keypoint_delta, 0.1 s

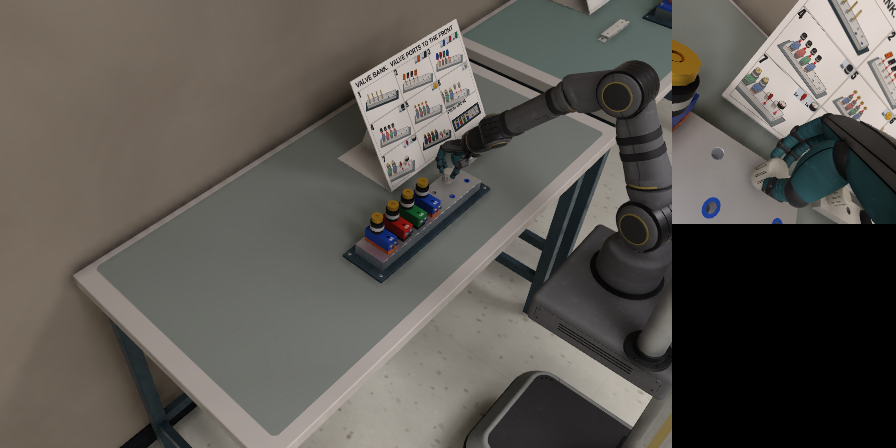R 278 1099 1260, -1 100 0, -56 0 83, 18, tips 12 25 104, 21 55 105, 5 56 105. Base. Camera 1173, 0 71 70, 100 0 0

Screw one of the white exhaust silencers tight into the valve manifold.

R500499501492500512507500490t500501500i500500500m500500500 B500500500
